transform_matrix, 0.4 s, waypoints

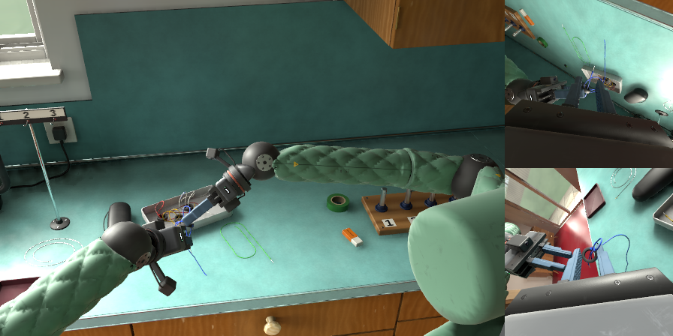R 689 275 160, -16 87 -47, 81 -16 -56, 28. L 613 307 160, 60 -49 -63, 29 87 -40, 26. Camera -200 372 889, 80 -22 -56, -28 -96 -2
right matrix: 0.559 0.814 -0.158 0.689 0.472 -0.155 0.868 0.275 0.682 -0.560 -0.471 0.160; gripper: 0.028
left matrix: -0.741 0.294 0.604 0.613 -0.056 0.869 -0.492 0.307 -0.670 -0.398 -0.627 0.160; gripper: 0.026

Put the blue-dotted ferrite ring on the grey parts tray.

right matrix: 0.564 0.810 -0.159 0.689 0.469 -0.156 0.870 0.275 0.680 -0.565 -0.468 0.161; gripper: 0.000
left matrix: -0.702 0.349 0.621 0.637 0.006 0.875 -0.485 0.297 -0.712 -0.337 -0.616 0.134; gripper: 0.023
